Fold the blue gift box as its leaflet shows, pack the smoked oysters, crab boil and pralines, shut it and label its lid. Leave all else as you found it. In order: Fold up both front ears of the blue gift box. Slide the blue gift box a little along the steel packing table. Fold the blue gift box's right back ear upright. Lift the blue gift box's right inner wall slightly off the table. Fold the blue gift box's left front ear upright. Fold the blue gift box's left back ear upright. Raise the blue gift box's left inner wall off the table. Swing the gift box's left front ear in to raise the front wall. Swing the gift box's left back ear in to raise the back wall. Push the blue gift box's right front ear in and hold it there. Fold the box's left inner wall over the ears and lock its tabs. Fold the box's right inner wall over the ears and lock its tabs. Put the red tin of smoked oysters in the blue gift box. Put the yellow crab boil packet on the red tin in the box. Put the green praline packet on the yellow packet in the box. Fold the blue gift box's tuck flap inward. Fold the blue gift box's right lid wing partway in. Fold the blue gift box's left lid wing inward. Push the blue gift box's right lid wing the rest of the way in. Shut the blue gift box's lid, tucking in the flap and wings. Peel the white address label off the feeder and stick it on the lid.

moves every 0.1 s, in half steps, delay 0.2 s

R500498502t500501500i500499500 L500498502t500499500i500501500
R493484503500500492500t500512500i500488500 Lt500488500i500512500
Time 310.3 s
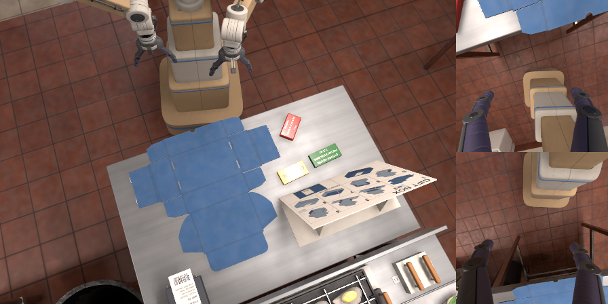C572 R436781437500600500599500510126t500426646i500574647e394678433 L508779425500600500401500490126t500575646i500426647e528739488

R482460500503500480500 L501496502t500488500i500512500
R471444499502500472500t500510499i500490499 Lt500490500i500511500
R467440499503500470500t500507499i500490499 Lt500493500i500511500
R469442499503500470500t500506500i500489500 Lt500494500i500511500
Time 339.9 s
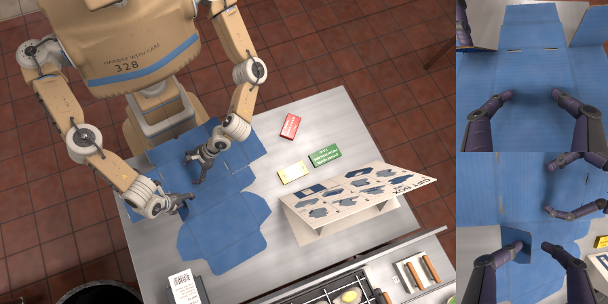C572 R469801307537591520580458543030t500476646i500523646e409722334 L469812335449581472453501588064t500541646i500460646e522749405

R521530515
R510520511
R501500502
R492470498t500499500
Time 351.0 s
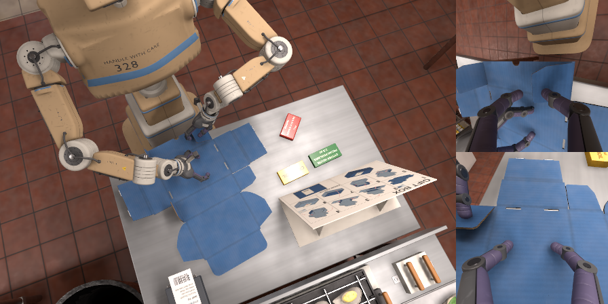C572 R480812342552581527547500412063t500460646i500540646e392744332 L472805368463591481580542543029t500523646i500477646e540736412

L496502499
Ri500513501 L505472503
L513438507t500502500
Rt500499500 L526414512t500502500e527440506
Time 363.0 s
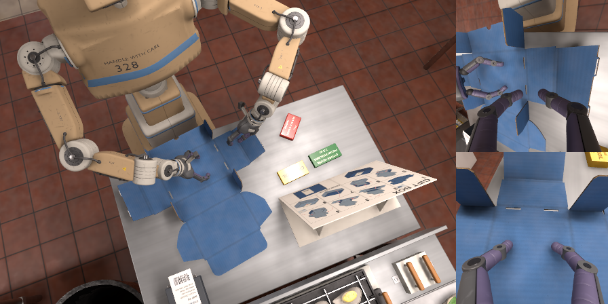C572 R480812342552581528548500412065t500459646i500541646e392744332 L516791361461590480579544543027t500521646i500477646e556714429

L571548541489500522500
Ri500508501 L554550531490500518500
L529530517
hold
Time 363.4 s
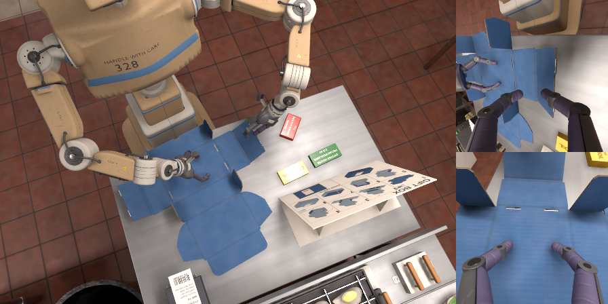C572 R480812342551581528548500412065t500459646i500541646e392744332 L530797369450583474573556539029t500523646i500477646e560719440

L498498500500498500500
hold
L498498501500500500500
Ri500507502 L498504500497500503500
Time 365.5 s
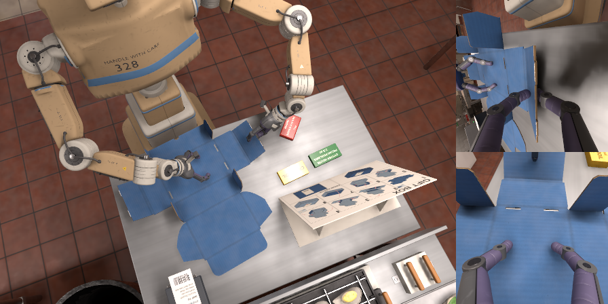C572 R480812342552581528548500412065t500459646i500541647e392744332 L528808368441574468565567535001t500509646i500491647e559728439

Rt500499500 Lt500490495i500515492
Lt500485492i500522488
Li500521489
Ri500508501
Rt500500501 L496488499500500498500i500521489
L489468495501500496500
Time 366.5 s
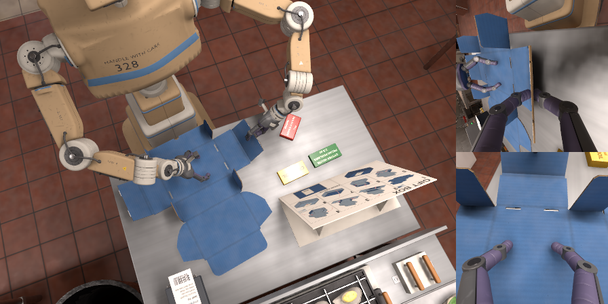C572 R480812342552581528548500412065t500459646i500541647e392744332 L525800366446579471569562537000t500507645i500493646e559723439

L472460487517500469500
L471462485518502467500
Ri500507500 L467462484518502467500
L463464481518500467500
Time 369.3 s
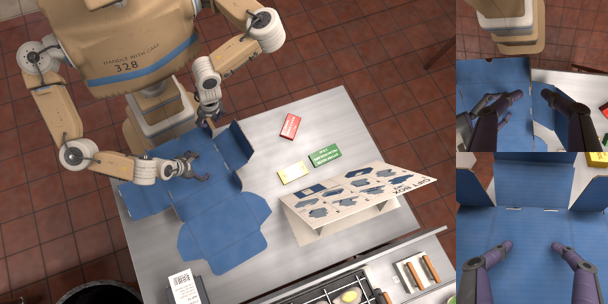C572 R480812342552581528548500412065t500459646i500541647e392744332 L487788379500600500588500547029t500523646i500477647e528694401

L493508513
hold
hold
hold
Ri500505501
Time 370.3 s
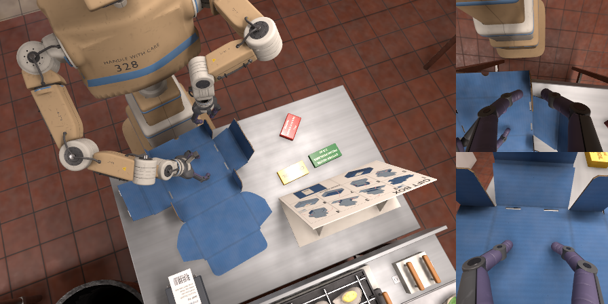C572 R480812342552581528548500412065t500459646i500541647e392744332 L484792383500600500588500547029t500523646i500477647e528697400

L497520503t500496500i500505500
L495540505
L495546505t500496500i500505500
L498540501500500498500t500496500i500505500
L498540501t500496500i500504500
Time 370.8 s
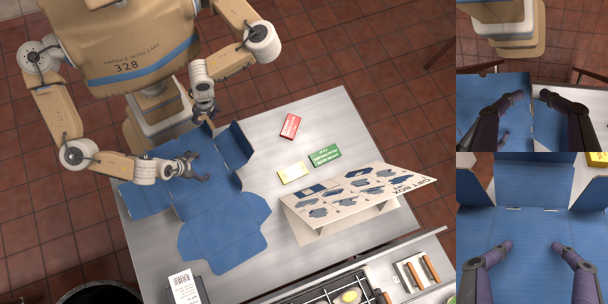C572 R480812342552581528548500412065t500459646i500541646e392744332 L484797383500600500588500547022t500520646i500481647e527702399

L496538501t500495498i500508497
L498522501t500498500i500501500
Lt500494498i500510496
Lt500502501i500498501
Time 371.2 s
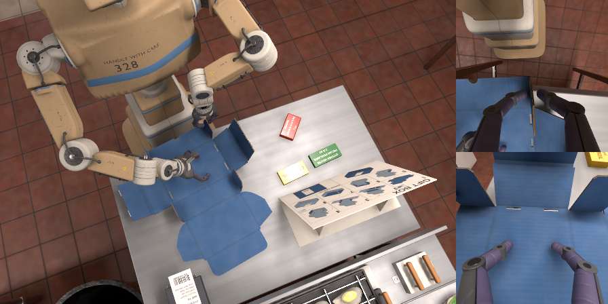C572 R480812342552581528548500412065t500459646i500541646e392744332 L483806383501600500588499547010t500514645i500488645e526708397

Lt500496499i500507498
Lt500499501i500500502
Lt500498501
Ri500504501 Lt500498502i500501502
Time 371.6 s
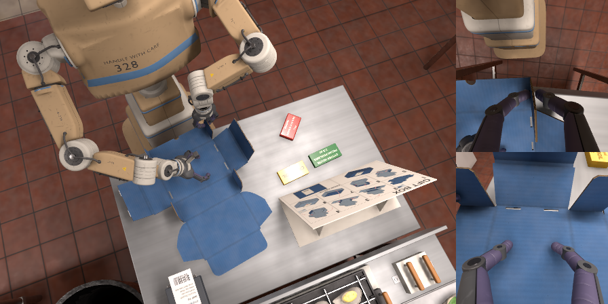C572 R480812342552581528548500412065t500459646i500541646e392744332 L483806383501600500588499547003t500511645i500492645e526708397

Lt500497501i500503501
Lt500495500i500505500
Lt500497498i500504498
Lt500489494i500516491
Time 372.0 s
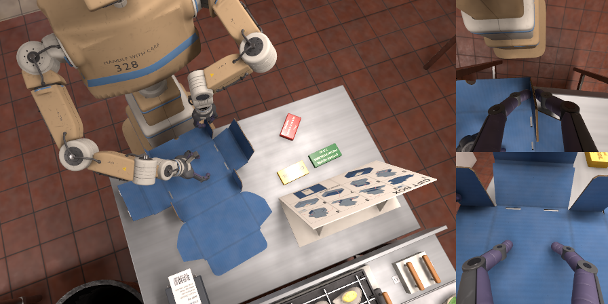C572 R480812342552581528548500412065t500459646i500541646e392744332 L483806383501600500588499547001t500510647i500492647e526708397

L500496498t500481490i500528483
L507482487t500478487i500532479
L514466475i500531480
L519462461t500479488e503466507
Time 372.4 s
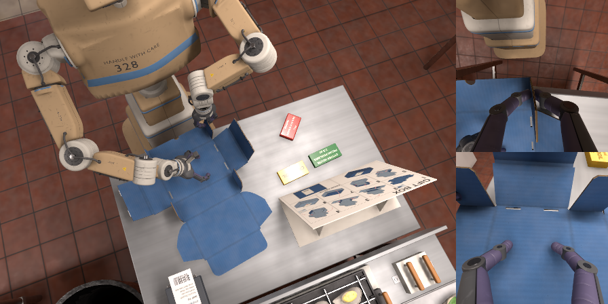C572 R480812342552581528548500412065t500459646i500541646e392744332 L483806383501600500588499547000t500508645i500494646e526707397

L523468454
R493520504t500499500 L526474449498498500500
L527484447
Rt500498500 L529496445
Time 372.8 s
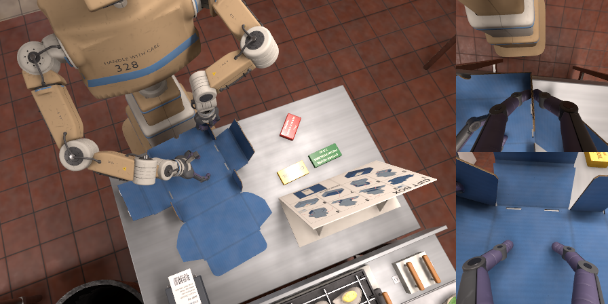C572 R480812342552581528547500412065t500460646i500542646e392744332 L487799375500600501588499547000t500507645i500494646e526702398

Ri500502501 L529506447
Ri500502502 L526514451
L522520458t500484491i500524486
Ri500502502 L516516469t500494497i500509496
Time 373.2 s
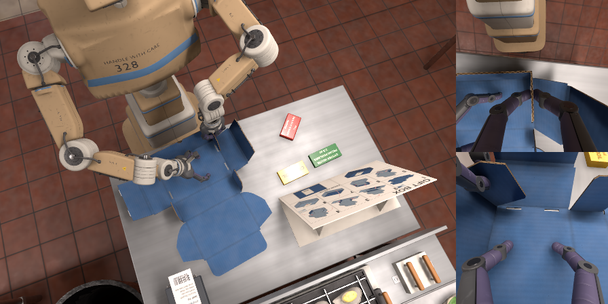C572 R480812342552581527547499412065t500460646i500542646e392744332 L492799365500600501588499548000t500507645i500494646e525703397

L510508482t500501500i500499500
Rt500498501 L510502484496500499500t500503500i500497500
Ri500501501 L510502482494500499500t500504500i500495500
L517502471485500492500t500513500i500486500
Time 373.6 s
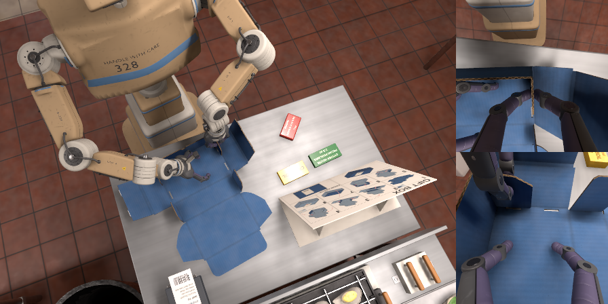C572 R480812342552581527547499412065t500459646i500541647e392745332 L495802360500600501588499548000t500509645i500493646e524705396

L527500455476500486500e493496496
L534500442471500485500t500507501i500491501e493498496
L537502437469500484500e495502497
L540504433471500485500
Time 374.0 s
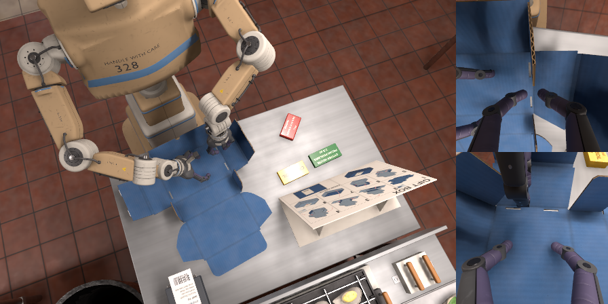C572 R480812342552581527547499412065t500459646i500541647e392744332 L500802352506599490588499548024t500521646i500481646e523704396

L541500431475500486500
L541498431483500492500
L539498431t500494500i500505500
L533498438
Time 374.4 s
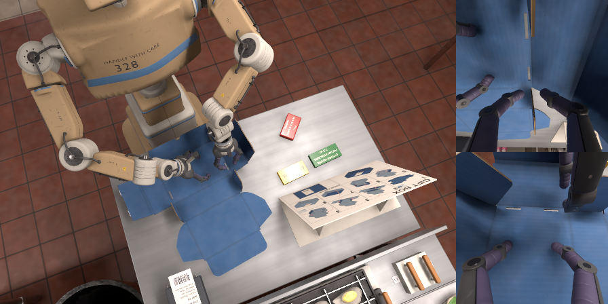C572 R480812342552581527547499412065t500459646i500541647e392744332 L508803337516595472588499548026t500522646i500479647e521707395

L529498447i500505500
L517498471t500496498i500506498
Lt500490496i500514495
Ri500501501 Lt500499500i500501500
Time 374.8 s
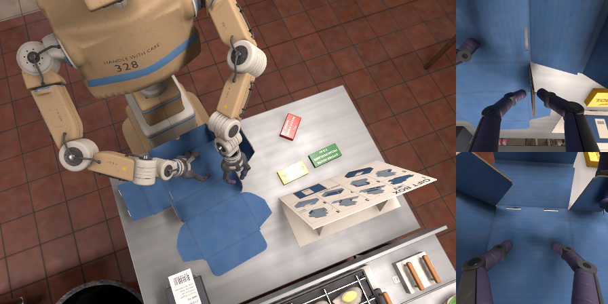C572 R480812342552581527547499412065t500459646i500541647e392744332 L515803325516594471588500548015t500516646i500484647e516711392

Lt500498502i500501502
Lt500499502i500500502
Lt500496501i500503501
Lt500495500i500505500
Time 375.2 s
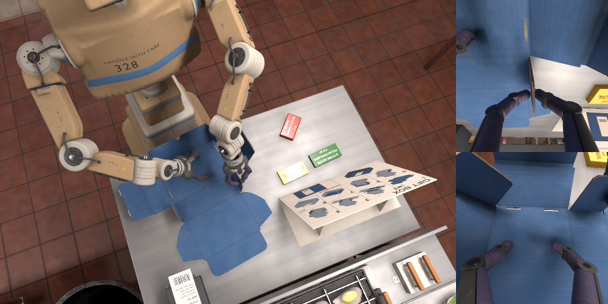C572 R480812342552581527547499412065t500459646i500541647e392744332 L515803324516594470588500548005t500511646i500489646e516711392

Lt500495500i500505500
Lt500496498i500506498
L497496503t500488493i500518490
L490486516t500480488i500529482
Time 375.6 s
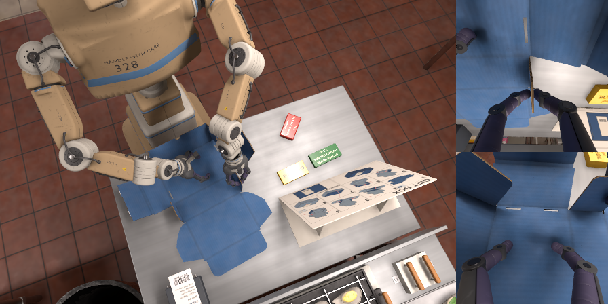C572 R480812342552581527547499412065t500459646i500541647e392744332 L515803324516594470588500548000t500508647i500491647e516711392

L483474531t500477487i500532479
L475470544t500478487
Ri500501501 L472476549
Rt500500501 L470484550
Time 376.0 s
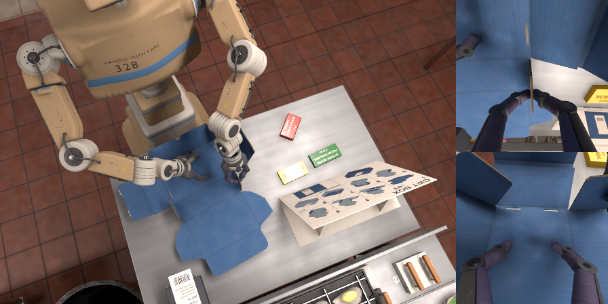C572 R480812342552581528547499412065t500458646i500540647e392744332 L513799328517594470588500548000t500506646i500493646e519707394

L469494552
L469504552
L471512553
L472522549
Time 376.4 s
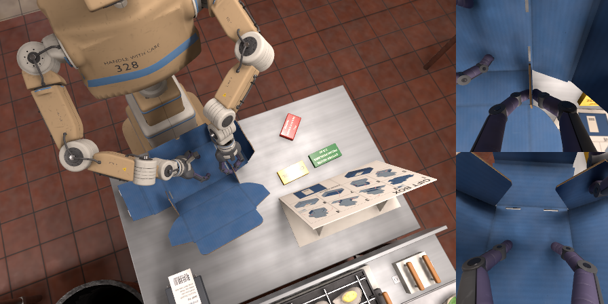C572 R480812342552581528548500412065t500459646i500540647e392744332 L508798336517594469588500548000t500506645i500493646e523704396

L475528546
L479530538
Rt500499500 L484528531
L489518520
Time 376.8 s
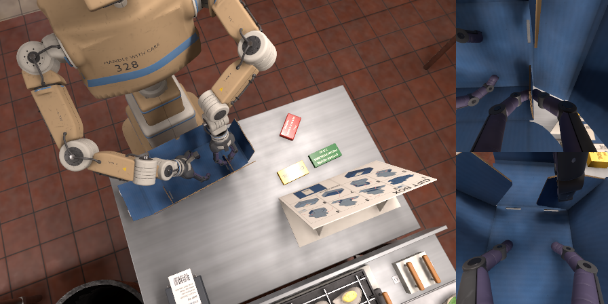C572 R480812342552581528548500412065t500459646i500541647e392744332 L503802345517594469588500548000t500506645i500493646e525707396

hold
L492514515
Rt500501500
R491514504
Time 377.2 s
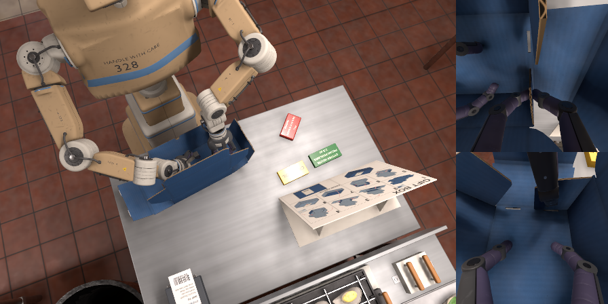C572 R480812342552581528548499412065t500458646i500540646e392744332 L502803346517593468588500548000t500506645i500493646e525707396

R483484502500500502500
R475448500502500499500
R472420498506500491500
R466418496507500487500i500499499
R453430497511500478500
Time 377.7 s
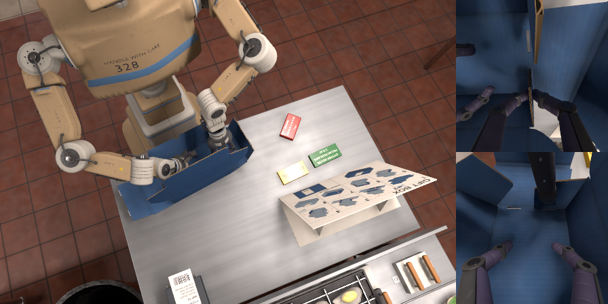C572 R477806342553580528547500412066t500459646i500542647e386742329 L502803347517594469588500548000t500505645i500493646e525707396

R443446499515498473500
R434454499520498468500
R433458499520498466500
R434466499519500463500
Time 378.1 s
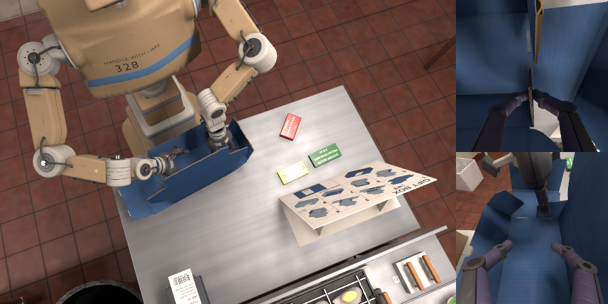C572 R466791341566566535547500412064t500459646i500540646e366744328 L502803347517594469588500548000t500506645i500493646e525707396

R436474502519500463500
R440486502520498466500
R441496505521498464500
R443504505519500463500
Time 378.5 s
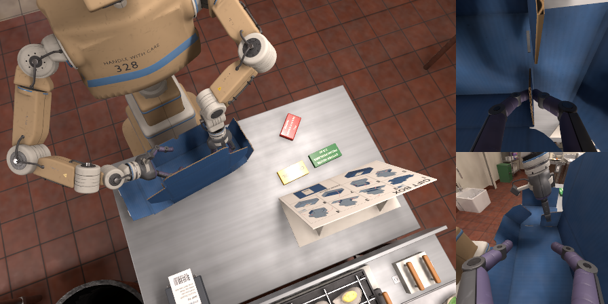C572 R454785341579546542547500412065t500459646i500540646e346749333 L502803347517594469588500548000t500506645i500493646e525707396

R445510508519500463500
R451520507516500469500
R463530508514500475500
R480542506508500485500
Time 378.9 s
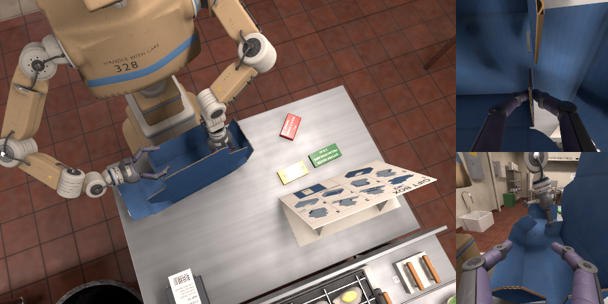C572 R443786342586519547548500412065t500459646i500540646e337754341 L502803347517594469588500548000t500506645i500493646e525707396

R496550499503500495500
R510532484
R519508470500500500500
R524492460
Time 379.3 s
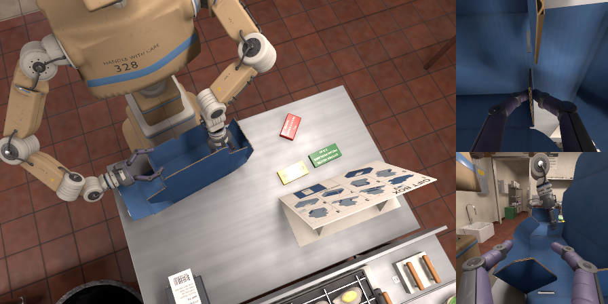C572 R439795341588509547548500412065t500459646i500540646e340757342 L502803347517594469588500548000t500506645i500493646e525707396

R525492456
R524498458
R524504460
R523508464
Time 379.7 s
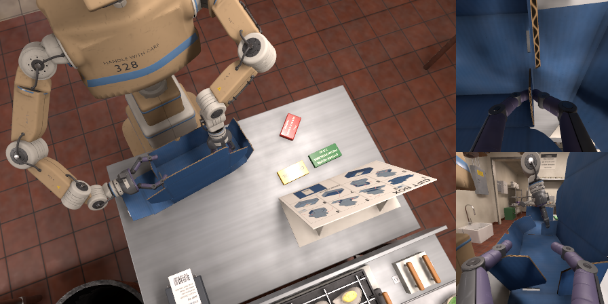C572 R444794333588508548548500412066t500458646i500540646e349755337 L502803347517594469588500548000t500506645i500493646e525707396

R520512468t500502500 Lt500484491i500525486
R513514480 Lt500494497i500509496
R505512495 Lt500501500i500499500
R501510502 Lt500503500i500497500
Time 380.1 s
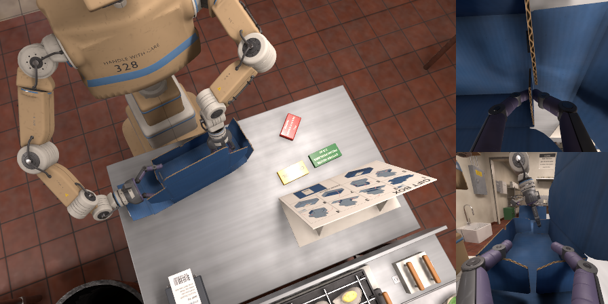C572 R448796325588508548548500412065t500458646i500540646e359753333 L502803347517594469588500548000t500506645i500493646e525707396

L499502504504500501500t500505500i500496500
Ri500503500 L502482500513500505500t500511500i500491500
Ri500503500 L504462499526500512500
L504452499533500518500t500506501i500495501e490464500
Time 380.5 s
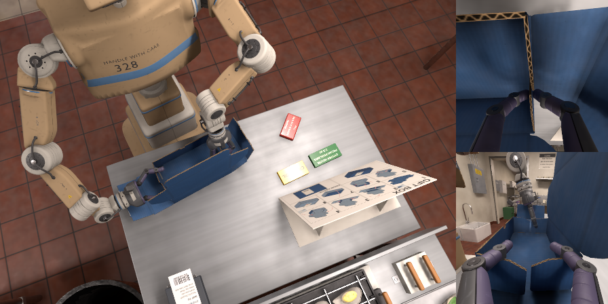C572 R449796325588509547548499412063t500459646i500539646e360753333 L501804348516595472588500548005t500511645i500489646e524707396

L502448500532500520500t500506501i500493501e482470496
Ri500502500 L505442503524502522500t500513500i500487500e497472503
Ri500502501 L508436508515500524500i500488500
R499510506 L514426518501500529500t500507500
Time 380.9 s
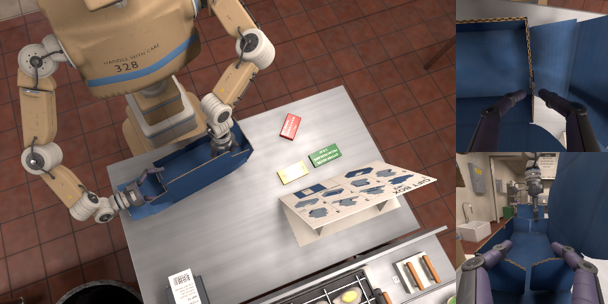C572 R449796325588509547548499412065t500459646i500540646e359753333 L502794348502600494588501547029t500524646i500478647e523701396

Rt500502500 L519422525488500532500
L532430528482500535500
L543454528482500533500
Ri500499499 L555476529484500533500
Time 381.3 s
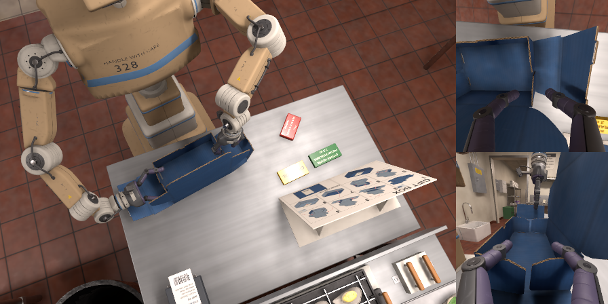C572 R449796325588509547548498412066t500459646i500542647e360753333 L504780351483598490586519547044t500531646i500470647e538695409

Rt500506500i500492499 L565494531484500535500
Rt500510499i500486498 L570502533482500535500
Rt500509499 L568506532482500535500
Rt500503500i500495500 L561514529482500535500
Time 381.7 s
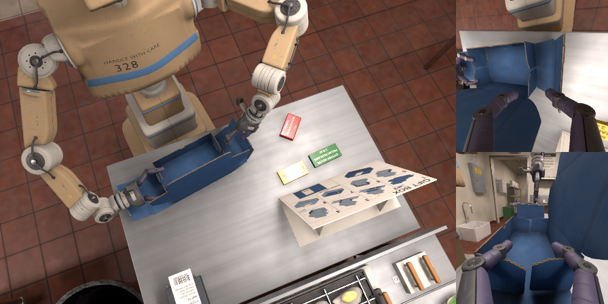C572 R449796325588509547548498412060t500461646i500538646e360753333 L515776357461589479579545543044t500531646i500470647e554701427

Rt500499500i500501500 L552524524482500533500
Rt500497501i500503501 L539536519482500533500
Rt500497500i500504500 L529548517482500533500
L524558514482500533500
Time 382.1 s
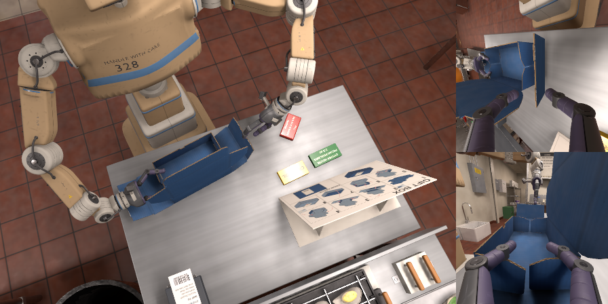C572 R449797325588509547547499412051t500464646i500533646e360753333 L527779362441574468565567535044t500531646i500470647e560711440

Rt500498500i500504500 L518554510483500531500
Rt500498500 L508534508489500520500
L501512504
Rt500498500i500503500
